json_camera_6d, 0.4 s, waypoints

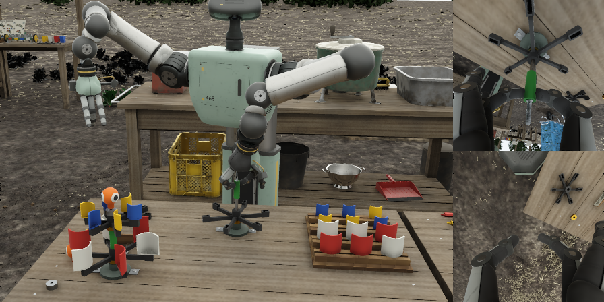R -448 -105 1637, -1 95 33, 41 30 -86, 32, tips 0 -25 145, 23 102 129, 0 24 147, -23 102 129. L 32 105 1481, -17 75 63, -85 21 -49, 11, tips 0 18 129, 23 -78 145, 0 -11 130, -23 -78 145. Base. Camera 1550, 1 -95 -31
{"right": {"position": [-0.448, -0.105, 1.637], "rotation": [0.913, -0.127, 0.389, 0.409, 0.300, -0.862], "gripper": 0.032, "thumb": [0.000, -0.025, 0.145], "index": [0.023, 0.102, 0.129], "middle": [0.000, 0.024, 0.147], "ring": [-0.023, 0.102, 0.129]}, "left": {"position": [0.032, 0.105, 1.481], "rotation": [0.500, 0.621, -0.604, -0.848, 0.212, -0.485], "gripper": 0.011, "thumb": [0.000, 0.018, 0.129], "index": [0.023, -0.078, 0.145], "middle": [0.000, -0.011, 0.130], "ring": [-0.023, -0.078, 0.145]}, "base": [0.000, 0.000, 0.000]}

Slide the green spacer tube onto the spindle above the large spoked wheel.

{"right": {"position": [-0.448, -0.105, 1.637], "rotation": [0.913, -0.127, 0.388, 0.409, 0.300, -0.862], "gripper": 0.032, "thumb": [0.000, -0.026, 0.145], "index": [0.023, 0.102, 0.129], "middle": [0.000, 0.024, 0.147], "ring": [-0.023, 0.103, 0.129]}, "left": {"position": [0.032, 0.136, 1.493], "rotation": [0.440, 0.773, -0.458, -0.855, 0.204, -0.477], "gripper": 0.000, "thumb": [0.000, 0.012, 0.127], "index": [0.023, -0.078, 0.145], "middle": [0.000, -0.002, 0.124], "ring": [-0.023, -0.077, 0.145]}, "base": [0.000, 0.000, 0.000]}
